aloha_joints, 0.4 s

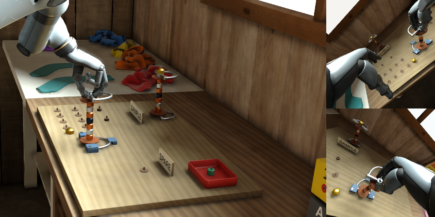R joints 118 39 -107 121 68 -71 122, 517 54 178, 6 0 -100, 98 -18 6, 13, tips 17 31 124, 25 61 125, 6 61 124, -14 43 56. L joints 14 39 16 144 52 -115 23, 441 300 240, -1 0 -100, -99 16 1, 96, tips 17 13 122, 29 -106 123, 6 -107 125, -18 -107 121. Torso joints 671. Base. Camera 116 -1359 630, 39 87 -32, 92 -39 7
[0.244, 0.683, 0.280, 2.507, 0.902, -2.008, 0.399, 1.00, 0.017, 0.013, 0.122, 0.029, -0.106, 0.123, 0.006, -0.107, 0.125, -0.018, -0.107, 0.121, 2.064, 0.684, -1.862, 2.110, 1.185, -1.246, 2.135, 0.13, 0.017, 0.031, 0.124, 0.025, 0.061, 0.125, 0.006, 0.061, 0.124, -0.014, 0.043, 0.056, 0.671, 0.000, 0.000, 0.000]

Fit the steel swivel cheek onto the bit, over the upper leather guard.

[0.243, 0.682, 0.282, 2.508, 0.902, -2.008, 0.398, 1.00, 0.017, 0.013, 0.122, 0.029, -0.106, 0.123, 0.006, -0.107, 0.125, -0.018, -0.107, 0.121, 2.066, 0.686, -1.859, 2.111, 1.188, -1.248, 2.133, 0.00, 0.017, 0.031, 0.124, 0.025, 0.061, 0.125, 0.006, 0.061, 0.124, -0.013, 0.043, 0.056, 0.671, 0.000, 0.000, 0.000]
